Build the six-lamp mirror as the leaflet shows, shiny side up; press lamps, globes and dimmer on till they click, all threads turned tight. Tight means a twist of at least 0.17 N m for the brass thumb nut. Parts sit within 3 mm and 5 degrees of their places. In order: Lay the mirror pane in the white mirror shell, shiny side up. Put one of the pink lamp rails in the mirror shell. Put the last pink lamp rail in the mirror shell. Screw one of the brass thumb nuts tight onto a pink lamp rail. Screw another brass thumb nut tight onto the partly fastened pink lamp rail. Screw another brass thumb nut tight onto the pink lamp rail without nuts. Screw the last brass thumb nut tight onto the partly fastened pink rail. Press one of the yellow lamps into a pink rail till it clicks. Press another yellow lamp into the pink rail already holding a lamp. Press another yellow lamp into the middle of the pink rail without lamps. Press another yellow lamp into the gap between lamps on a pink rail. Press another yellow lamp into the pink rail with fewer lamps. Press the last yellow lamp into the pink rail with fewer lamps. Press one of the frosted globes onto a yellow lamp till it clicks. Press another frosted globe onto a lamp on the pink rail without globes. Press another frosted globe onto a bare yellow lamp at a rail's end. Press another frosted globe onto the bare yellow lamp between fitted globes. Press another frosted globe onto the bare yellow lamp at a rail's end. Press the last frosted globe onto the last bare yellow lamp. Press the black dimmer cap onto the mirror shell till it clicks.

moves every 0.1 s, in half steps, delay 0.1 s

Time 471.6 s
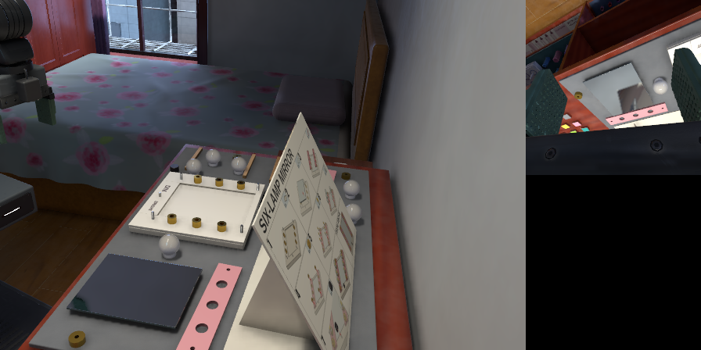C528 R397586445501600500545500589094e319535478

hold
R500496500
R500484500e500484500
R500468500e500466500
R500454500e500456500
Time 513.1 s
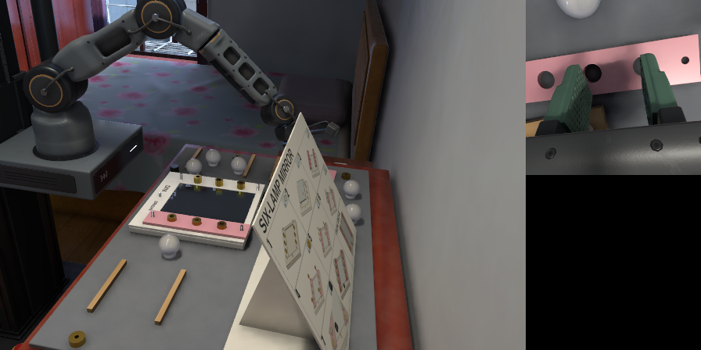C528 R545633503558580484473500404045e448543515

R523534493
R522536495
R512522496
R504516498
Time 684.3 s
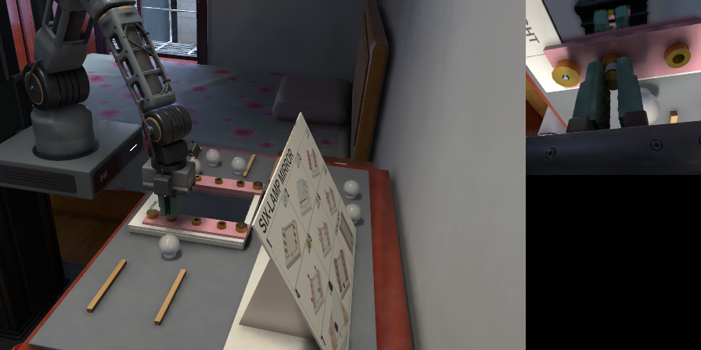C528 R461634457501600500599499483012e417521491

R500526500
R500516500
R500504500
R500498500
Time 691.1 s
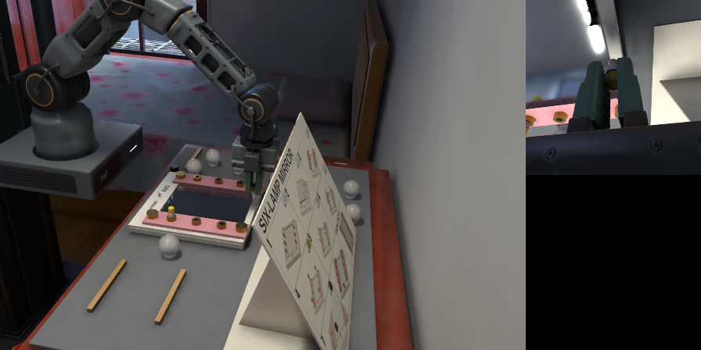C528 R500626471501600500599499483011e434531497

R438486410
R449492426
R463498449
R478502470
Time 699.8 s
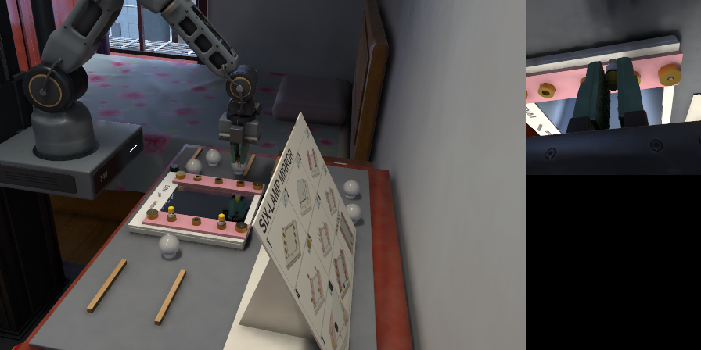C528 R490626506500600500598500483011e426521513

R453494462
R472498476
R487500487
R494500494
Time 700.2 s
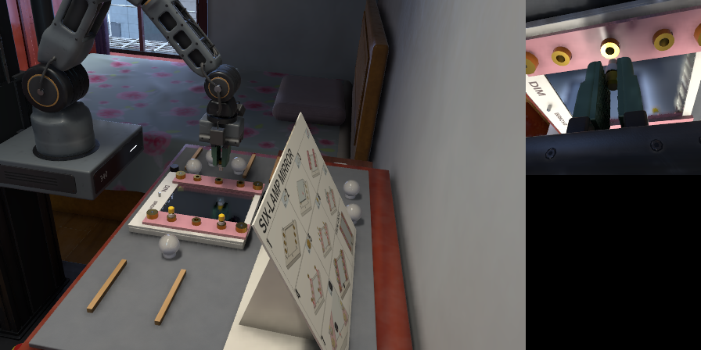C528 R483625500500600500598500483011e421518511

hold
hold
R497516501
R497532501
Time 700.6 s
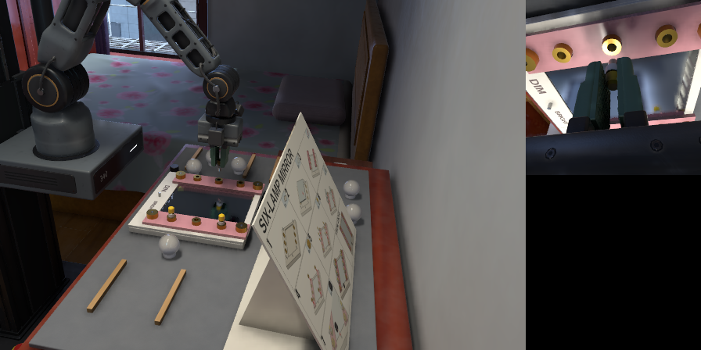C528 R483626500500600500598500483011e422519511

R497530501
R500520500
R500514500
R500512500
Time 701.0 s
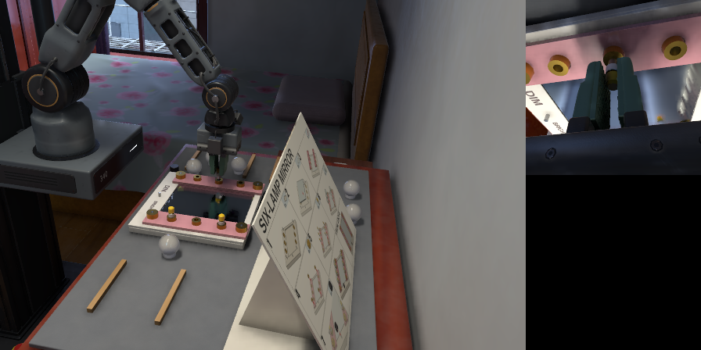C528 R482631500500600500598500483011e425521511

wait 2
R500500500
hold
R500502500
R500512500
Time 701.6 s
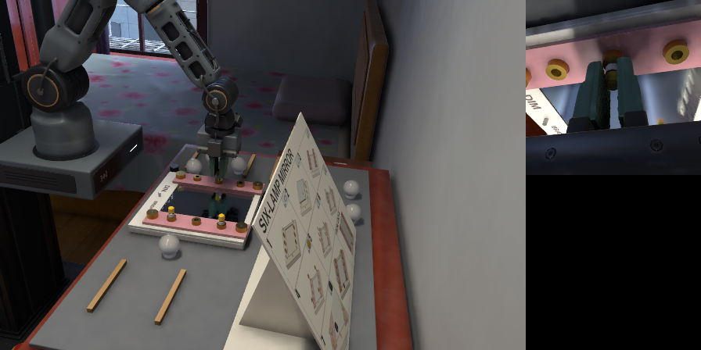C528 R482632500500600500598500483011e425521511

R500522500
R500524500
R500530500
hold
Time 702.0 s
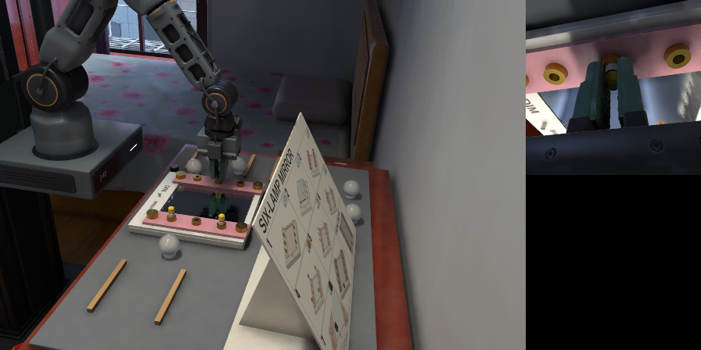C528 R482634500501600500598499483012e427522510

hold
R500516500
R500504500
R500498500
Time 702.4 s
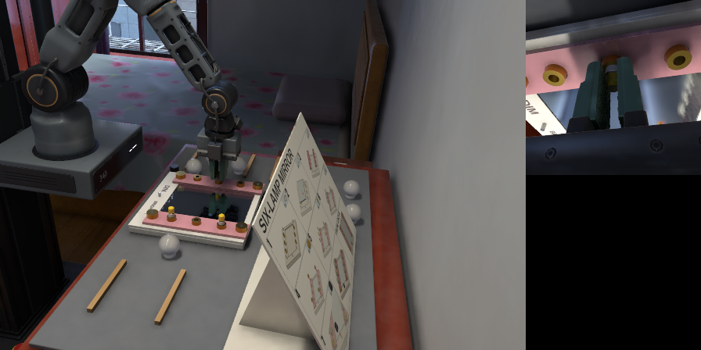C528 R482634500500600500598500483011e426522510

R500494500
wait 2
R500496500500500500510
R500498500500500500509
R500500500
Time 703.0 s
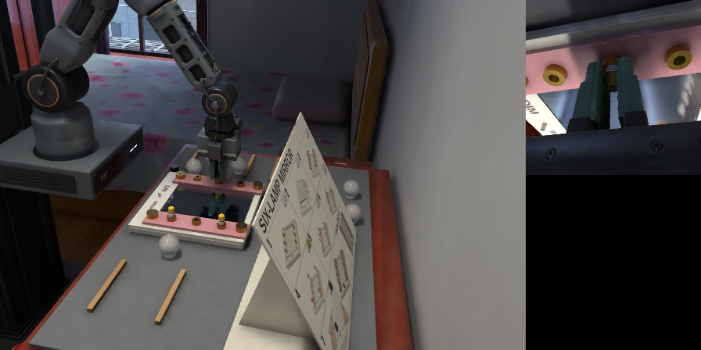C528 R482634500500600500598500483011e426522510

hold
hold
hold
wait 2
R500484500
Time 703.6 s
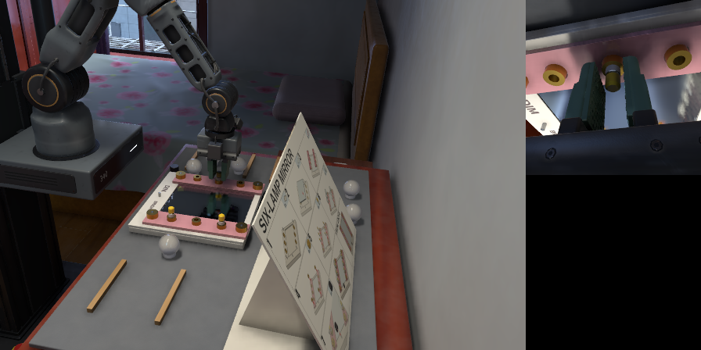C528 R482634500500600500598500483020e426522510

R505468503500500500505
R537466520
R575476539
R603488554
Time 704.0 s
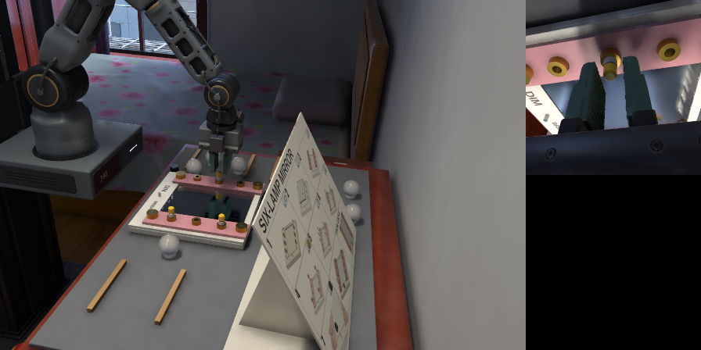C528 R487628503500600500598500483022e427522512

R612496562
R616500564
R617502565
R618504563
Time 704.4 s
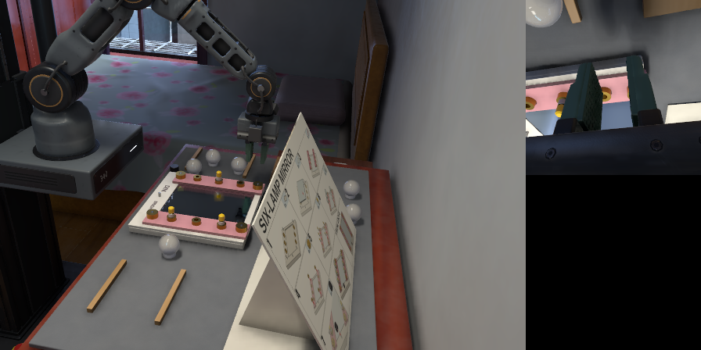C528 R511627516500600500598500483025e442534518

R614508563
R587516549
R560520532
R536518518
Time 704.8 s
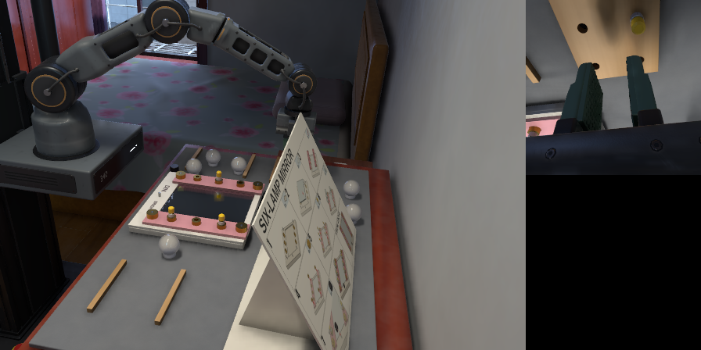C528 R532629528499600500598501483025e453552523

R523514512
hold
R503502502
hold
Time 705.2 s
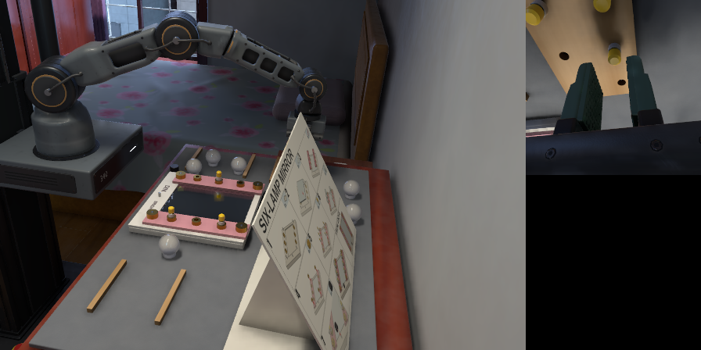C528 R536631530500600500598500483025e455556524

hold
R501514498
R501528498
R501536498
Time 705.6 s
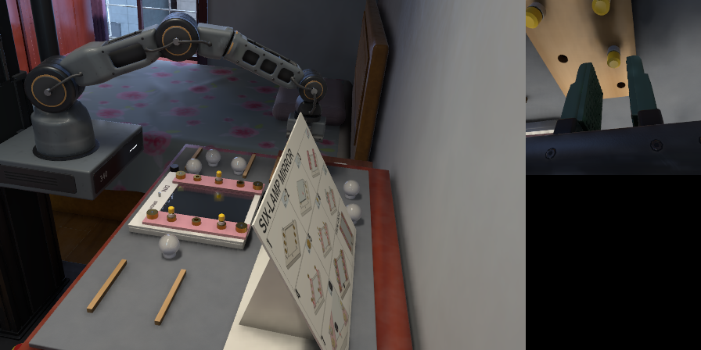C528 R536634530500600500598500483025e456558524

R501530498
R498522499
R500516500500500500481
R500508500
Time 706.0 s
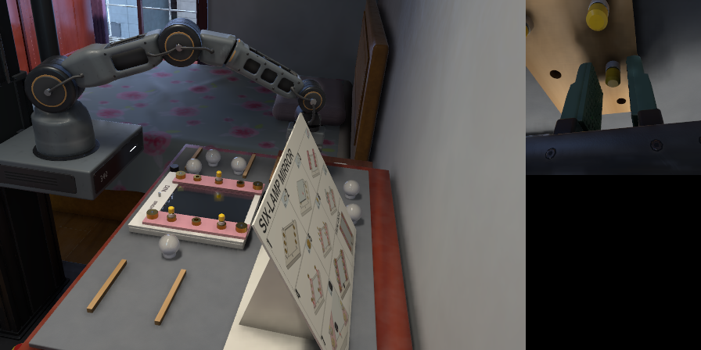C528 R536639530500600500598500483025e457560524

hold
hold
hold
hold
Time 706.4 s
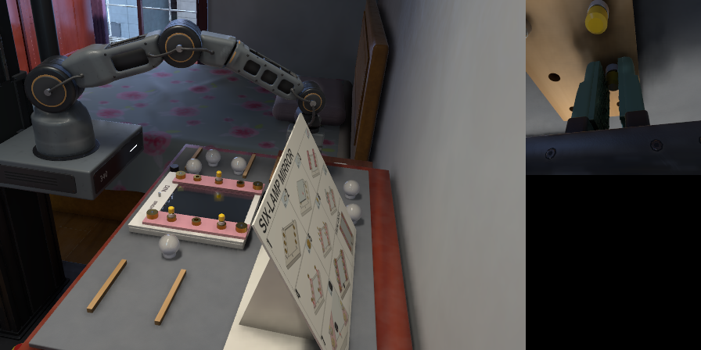C528 R536640530500600500598500483011e457560524

hold
hold
R500478500
R496458495
R476450471
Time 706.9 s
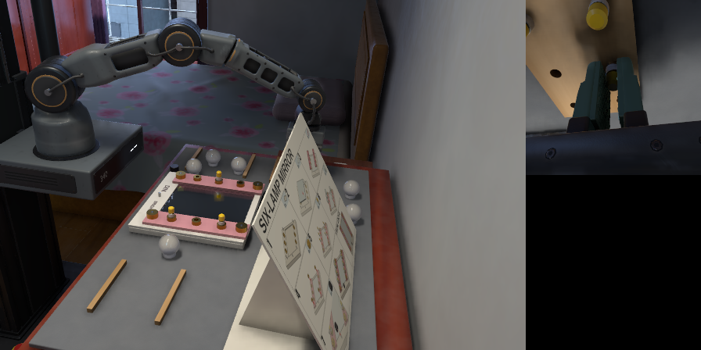C528 R536635530500600500598500483011e456558524

R451458442
R434468420
R425480409
R421490404
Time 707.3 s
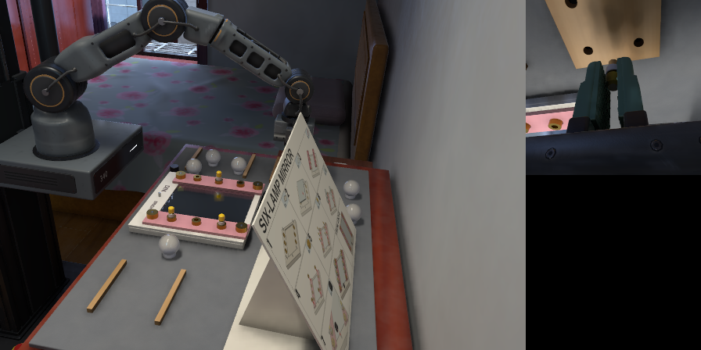C528 R523629514500600500598500483011e447541516

R419490403
R421490404
R421490404
R419492403
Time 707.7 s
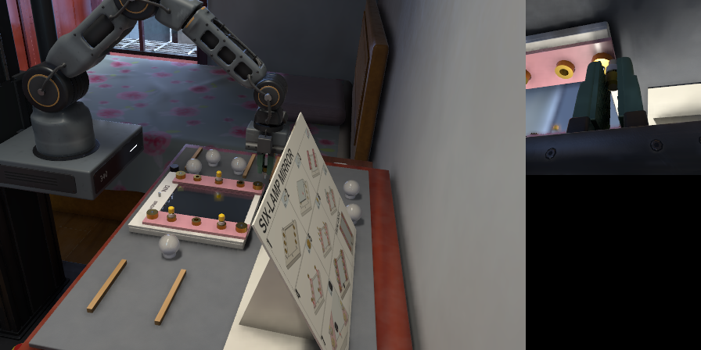C528 R504626491500600500598500483011e437531507

R419492403
R422490402
R422490402
R422492402
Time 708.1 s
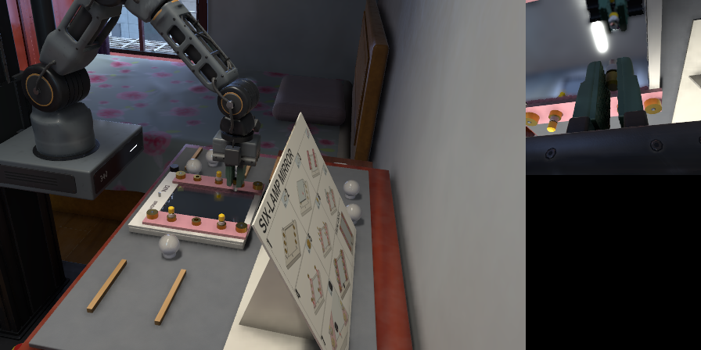C528 R489625473500600500598500483011e427524500

R425494409
R440498426
R458502446
R474504465
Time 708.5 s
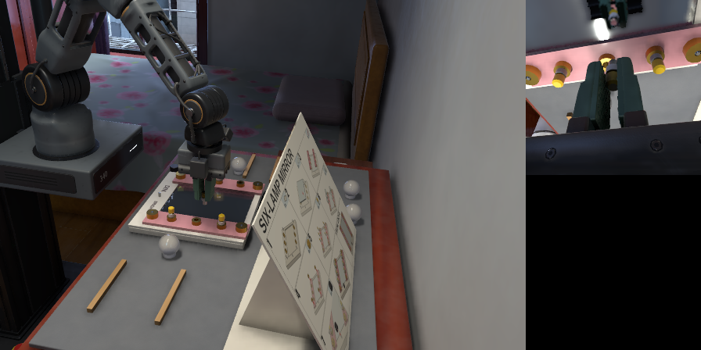C528 R476624457500600500598500483011e421522494

R485502479500500500500
R494502491
hold
hold
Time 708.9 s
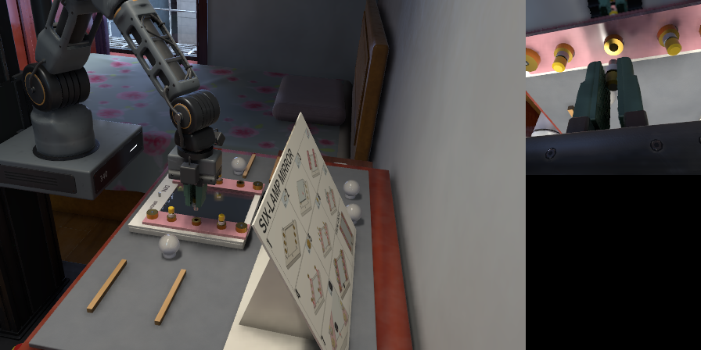C528 R474625455500600500598500483011e420522492

hold
R500516500
R500530500
R500530500
R500520500
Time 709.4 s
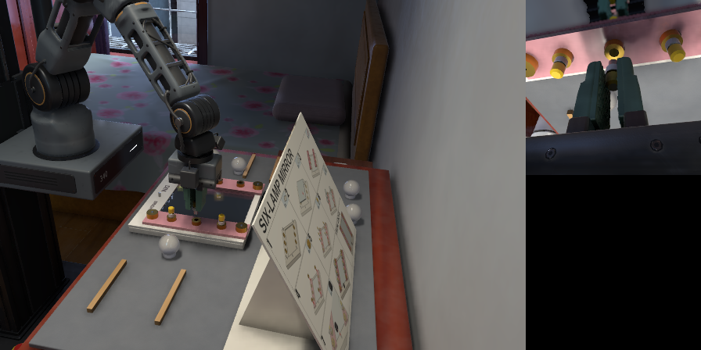C528 R474629455500600500598500483011e422524491

R499514502
R500512500
hold
R500502500
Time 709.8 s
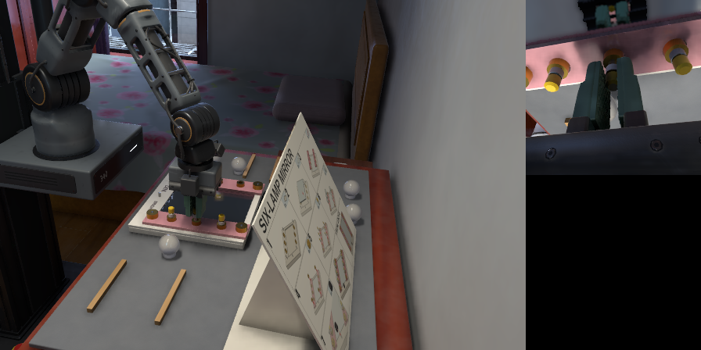C528 R474632455500600500598500483011e423525490

hold
hold
R500512500
R500522500
R500526500
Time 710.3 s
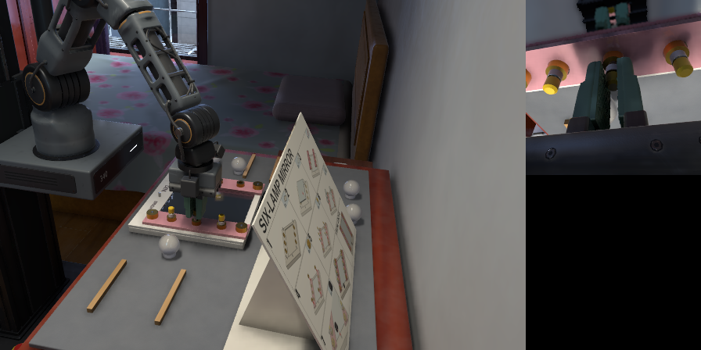C528 R474633455500600500598500483011e424526490

R500530500
R500532500
R500528500
R500516500
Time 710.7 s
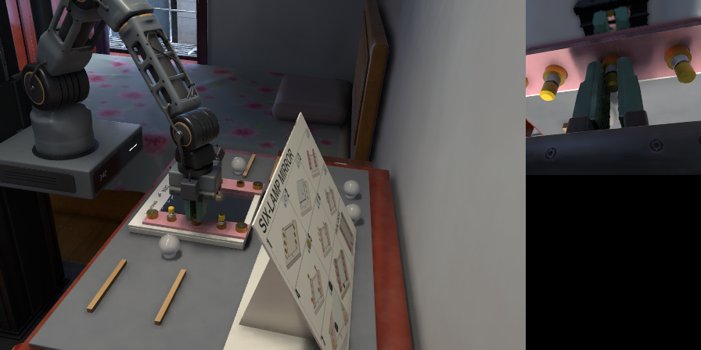C528 R474634455501600500598499483011e424526490

R500504500
R500498500
R500494500
hold
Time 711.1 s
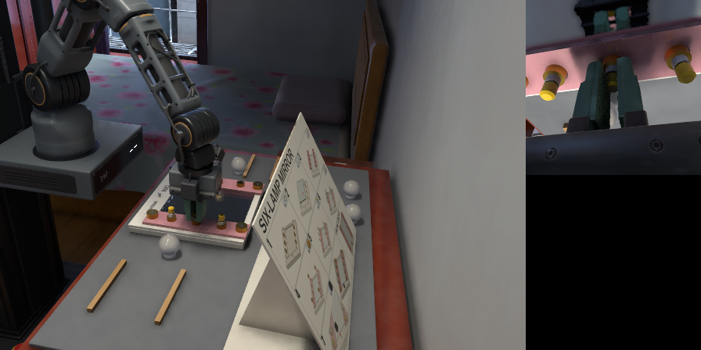C528 R474634455500600500598500483011e424526490

hold
R500496500500500500510
R500498500500500500509
hold
R500500500
hold
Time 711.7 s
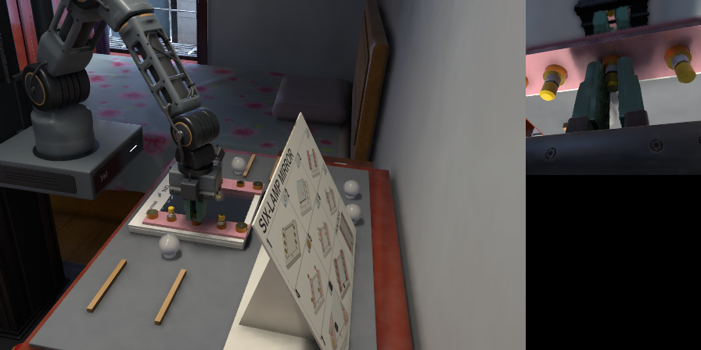C528 R475633455500600500598500483020e424526490

hold
hold
hold
R500484500
R503468507500500500505
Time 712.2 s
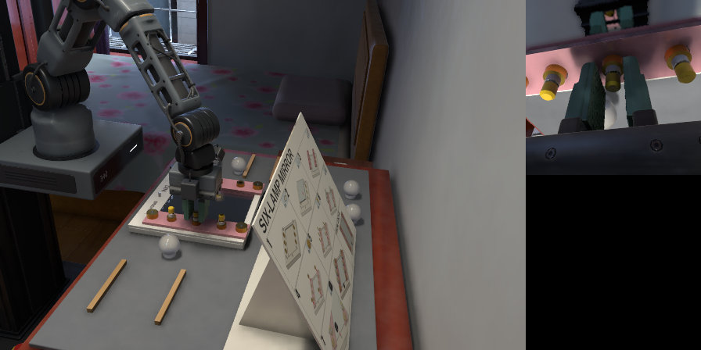C528 R475633455500600500598500483020e424525490

R519466538
R540476572
R557488598
R564494610
